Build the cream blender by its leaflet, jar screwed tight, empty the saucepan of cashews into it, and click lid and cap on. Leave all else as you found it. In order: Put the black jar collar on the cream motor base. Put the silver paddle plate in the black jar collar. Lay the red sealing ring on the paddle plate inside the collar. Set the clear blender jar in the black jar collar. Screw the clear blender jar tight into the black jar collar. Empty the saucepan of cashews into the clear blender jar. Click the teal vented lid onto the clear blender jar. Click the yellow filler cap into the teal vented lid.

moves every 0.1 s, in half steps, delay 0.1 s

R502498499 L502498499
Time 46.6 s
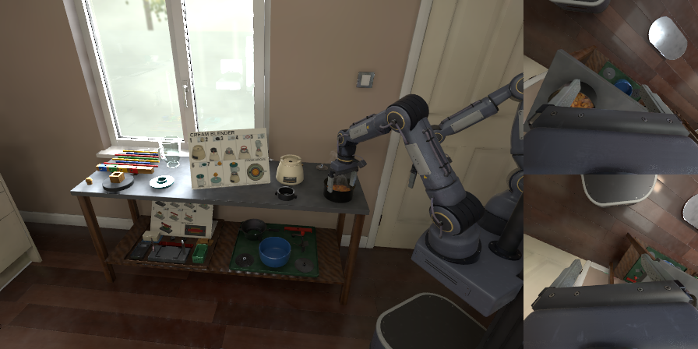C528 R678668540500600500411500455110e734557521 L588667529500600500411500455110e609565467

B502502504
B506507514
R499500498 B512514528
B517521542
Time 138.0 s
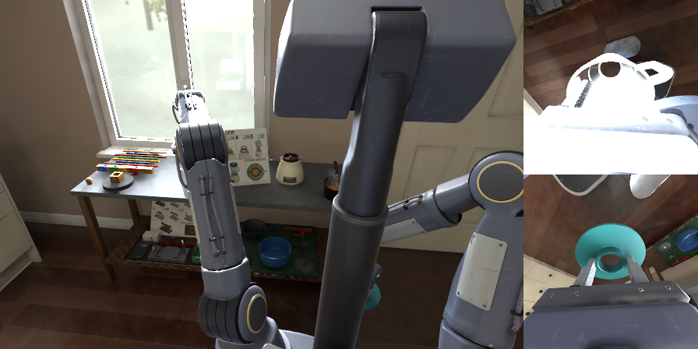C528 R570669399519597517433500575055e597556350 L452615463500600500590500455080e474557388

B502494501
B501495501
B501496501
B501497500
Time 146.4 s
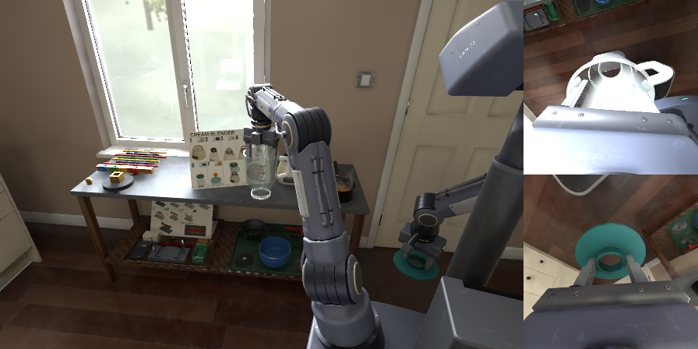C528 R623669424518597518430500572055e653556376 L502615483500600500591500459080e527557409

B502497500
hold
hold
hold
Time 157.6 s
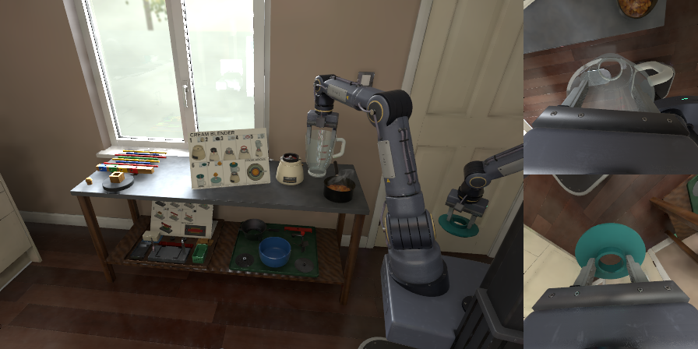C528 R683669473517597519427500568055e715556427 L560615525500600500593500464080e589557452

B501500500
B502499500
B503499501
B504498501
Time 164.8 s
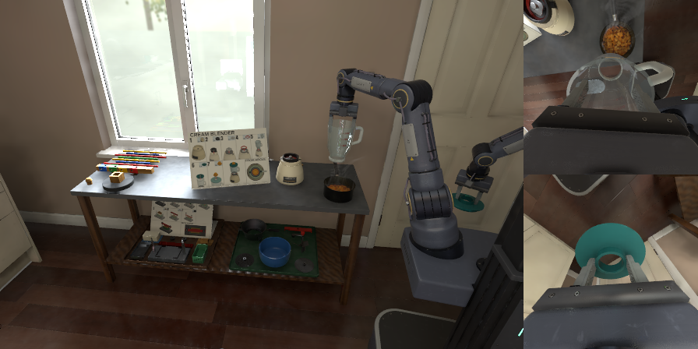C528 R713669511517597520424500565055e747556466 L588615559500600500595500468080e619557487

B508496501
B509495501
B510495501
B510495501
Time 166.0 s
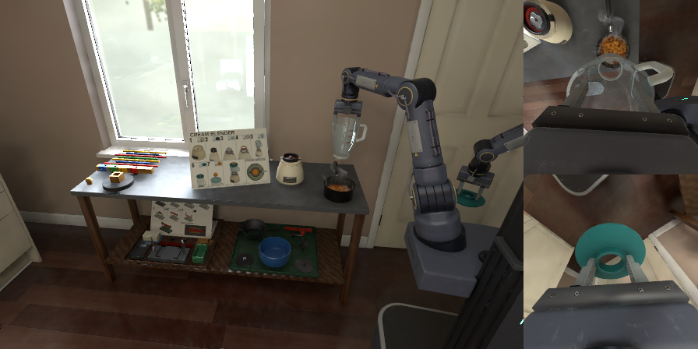C528 R719669519517597520424500565055e754556475 L594615567500600500595500468080e626557495

B501500501
B502500501
B504500502
B506500503
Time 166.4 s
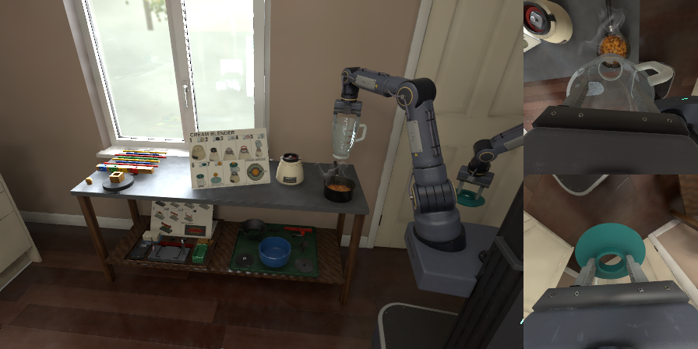C528 R719669520517597520424500564055e754556476 L593615567500600500595500469080e626557496

B507500503
B508499504
B509499504
B510499505
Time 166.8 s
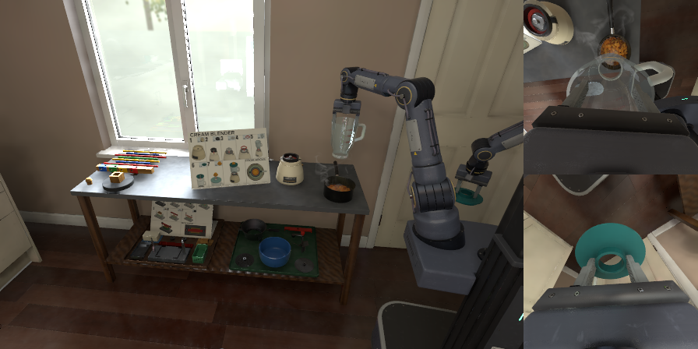C528 R719669523516597520423500564055e754556478 L593615569500600500595500469080e626557497

B510500505
B511500505
B511500505
B511499505
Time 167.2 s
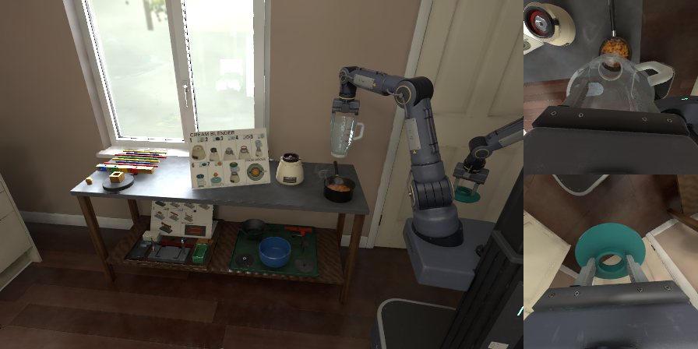C528 R719669528516597520422500563055e755556483 L592615572500600500596500471080e627557501

B511499505
B510499505
B510500505
B509500504
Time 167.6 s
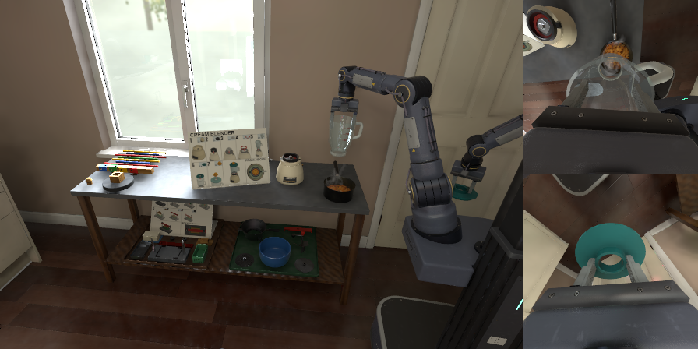C528 R719669533516597520421500561055e756556490 L592615574500600500596500472080e627557504

B508500503
B506499503
B505500503
B504500502
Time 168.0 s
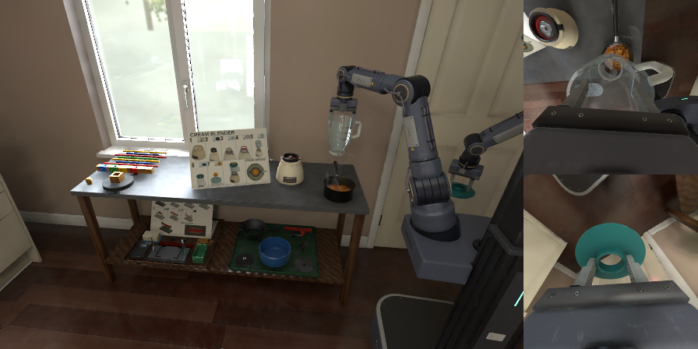C528 R719669535516597520421500561055e756556492 L591615576500600500596500473080e627557506

hold
hold
B501500500
B502500501
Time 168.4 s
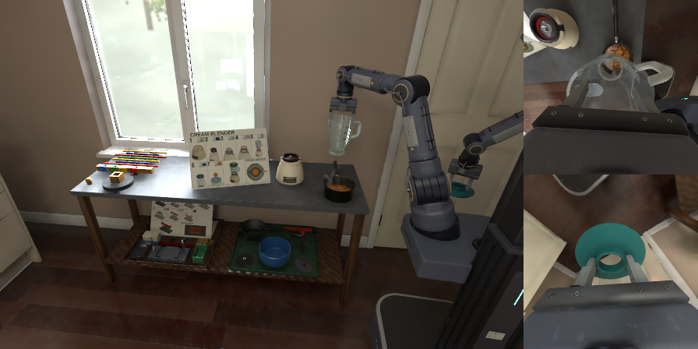C528 R719669536516597520420500561055e756556494 L591615577500600500596500473080e627557507

B504500502
B506499503
B507499503
B508500504
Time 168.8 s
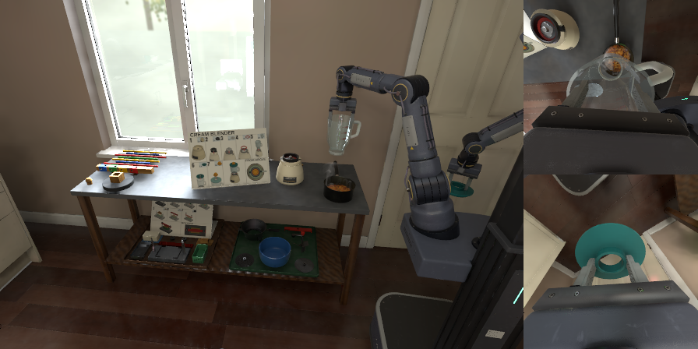C528 R719669538515597521420500560055e756556495 L591615578500600500597500474080e627557508

B509500504
B510500505
B511499505
B511499505
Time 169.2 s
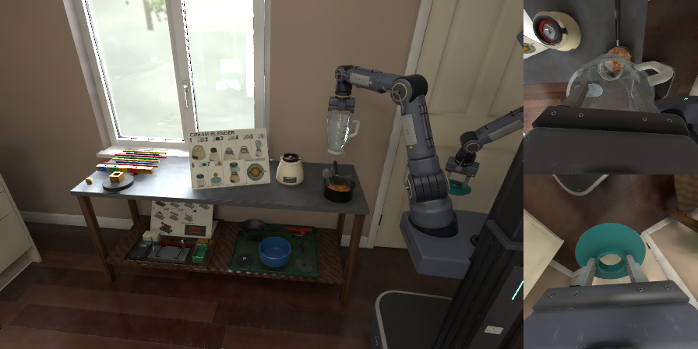C528 R719669542515597521419500559055e756556500 L590615580500600500597500475080e627557511

B511499505
B510500505
B510500505
B510500505
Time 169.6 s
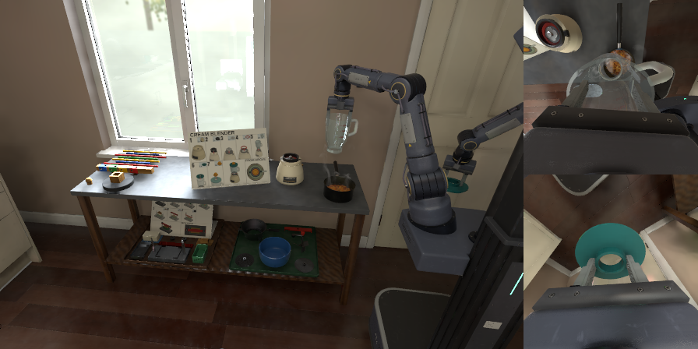C528 R718669547515597521418500558055e757556505 L589615583500600500597500476080e628557514

B509499504
B507499503
B506500503
B505500503
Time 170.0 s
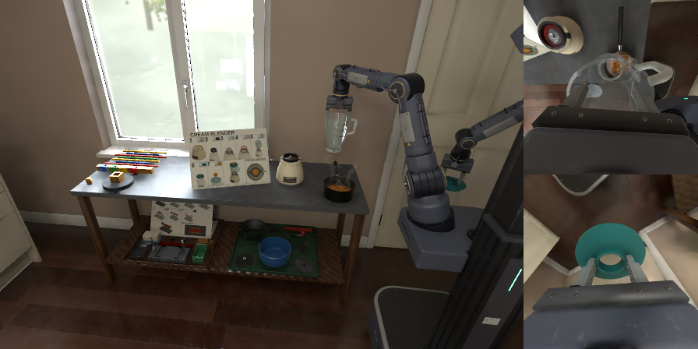C528 R718669550515597521418500557055e757556509 L589615585500600500597500478080e628557517

B504500502
hold
hold
B501500501
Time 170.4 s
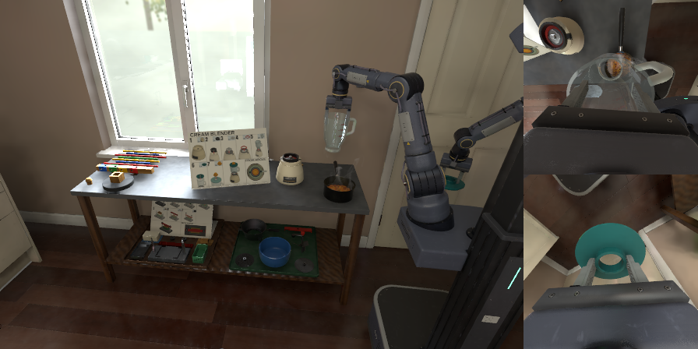C528 R718669552515597521418500557055e757556511 L588615586500600500598500478080e628557518

B503500501
B505500502
B506499503
B507499504
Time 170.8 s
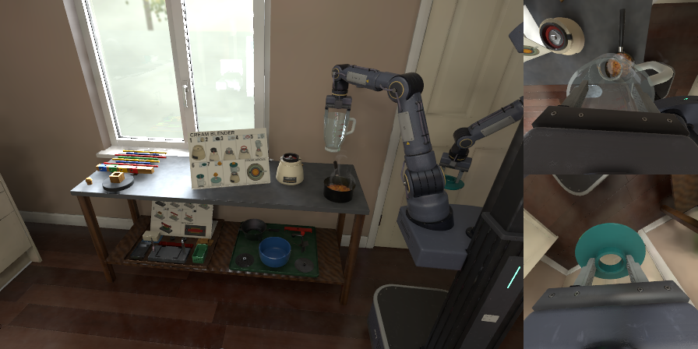C528 R718669553514597521417500556055e757556512 L588615587500600500598500478080e628557519

B508499504
B509500504
B510500504
B511500505
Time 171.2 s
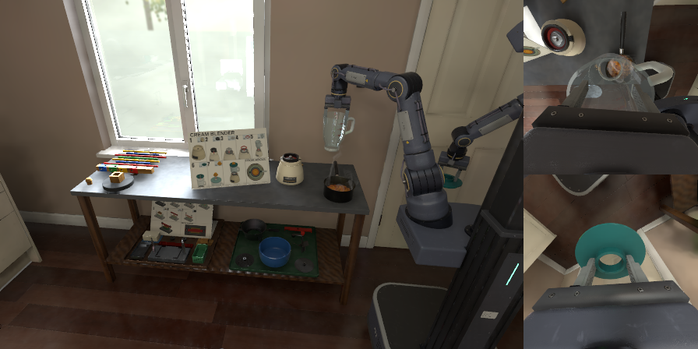C528 R718669557514597521417500555055e757556516 L587615589500600500598500480080e628557521

B511499505
B511499505
B511499505
B510500505
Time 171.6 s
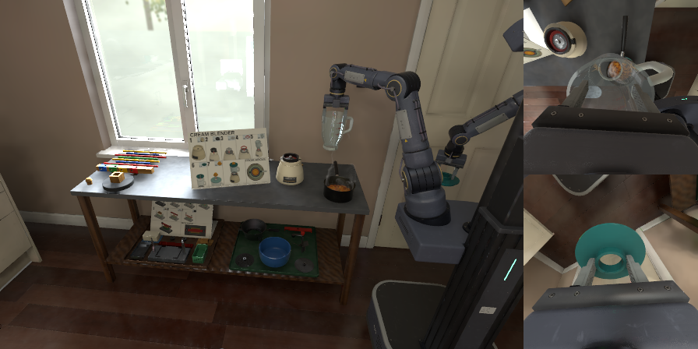C528 R717669562514597522416500554055e757556521 L586615592500600500598500481080e628557525

B510500505
B509500504
B508499504
B507500503
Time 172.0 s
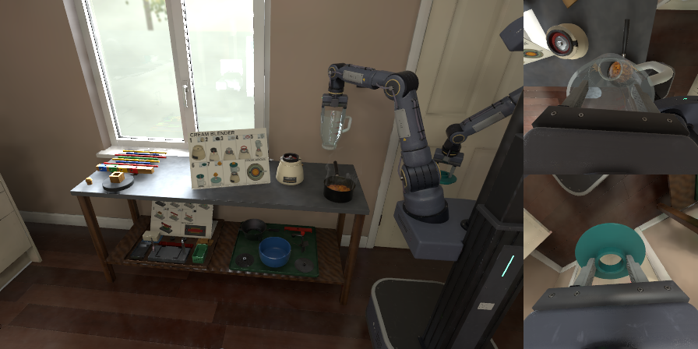C528 R716669566514597522415500553055e757556526 L585615594500600500598500482080e628557528

B506500503
B504500502
B503499502
hold
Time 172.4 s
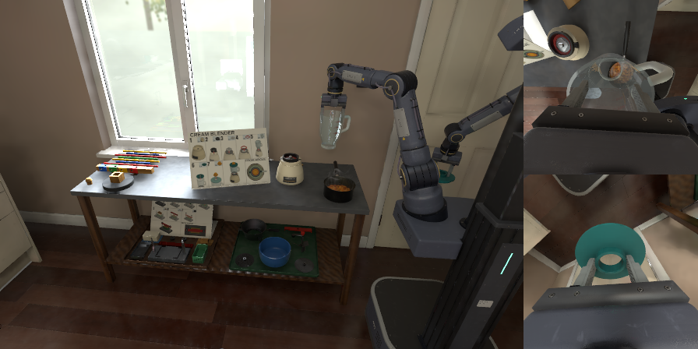C528 R716669568513597522415500552055e757556529 L585615596500600500599500483080e628557530

hold
B501500500
B503500501
B505500502
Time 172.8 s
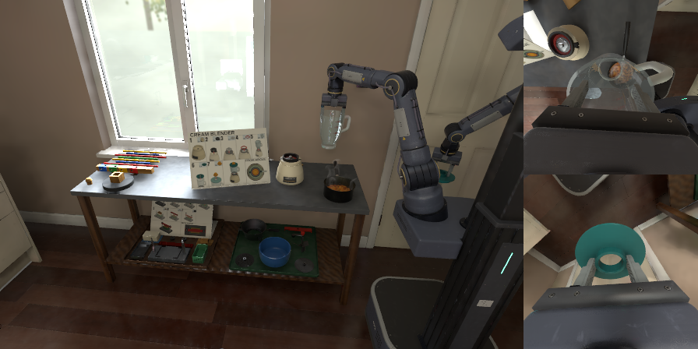C528 R716669569513597522415500552055e757556530 L585615596500600500599500483080e628557530

B507500503
B508500504
B508500504
B509500504
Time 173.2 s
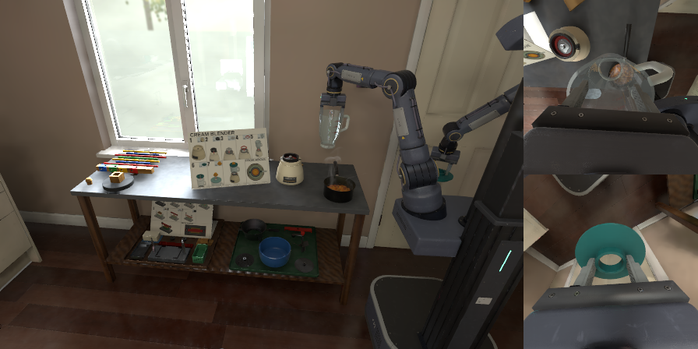C528 R716669572513597522414500551055e757556533 L584615598500600500599500484080e628557532

B510499505
B511499505
B511499505
B511500505
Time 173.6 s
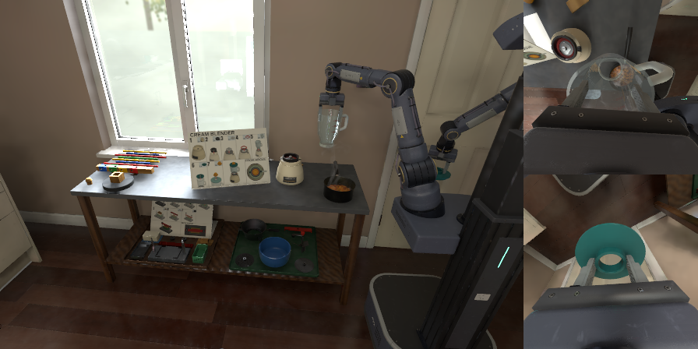C528 R715669576513597522414500550055e757556537 L583615600500600500599500485080e627557535

B511500505
B510500505
B510499505
B509499504
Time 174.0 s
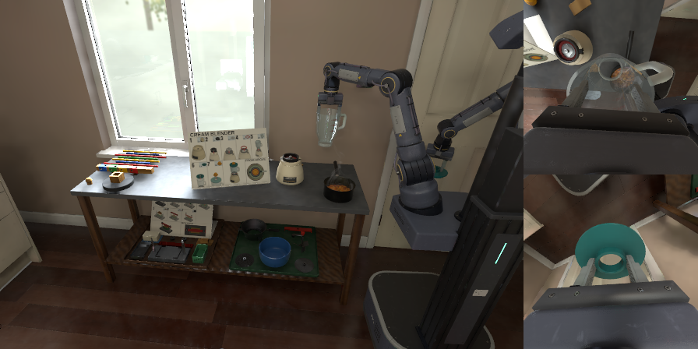C528 R714669580513597522413500549055e756556543 L582615603500600500599500487080e627557538

B509499504
B507500503
B506500503
B505500502
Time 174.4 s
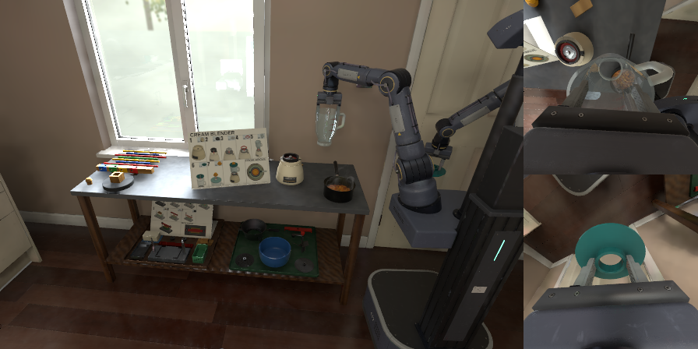C528 R713669584512597523412500548055e756556547 L581615605500600500599500488080e627557542

B503500502
hold
B501500501
hold
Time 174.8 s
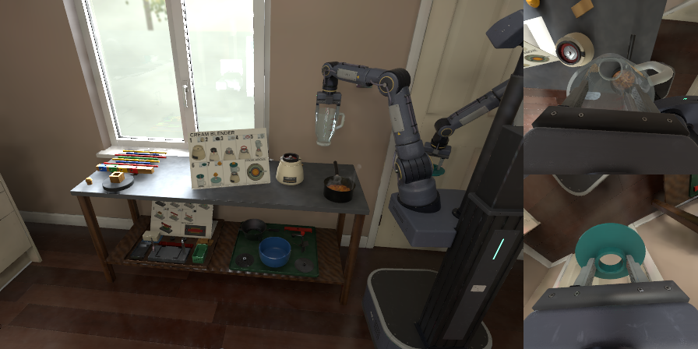C528 R713669585512597523412500548055e756556548 L580615605500600500599500488080e627557542

B503500501
B505500502
B507499503
B507499503
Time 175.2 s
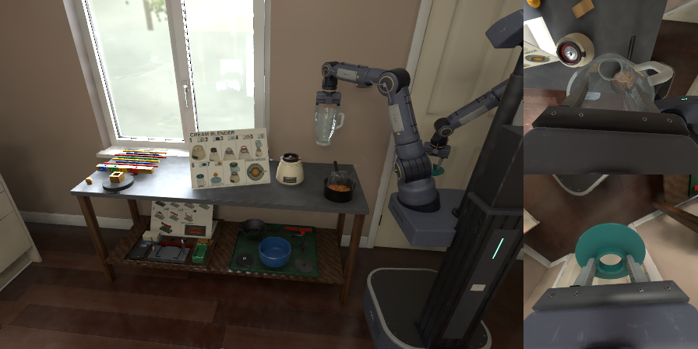C528 R713669586512597523412500547055e756556550 L580615606500600500599500489080e627557543

B508500504
B509500504
B510500505
B510499505
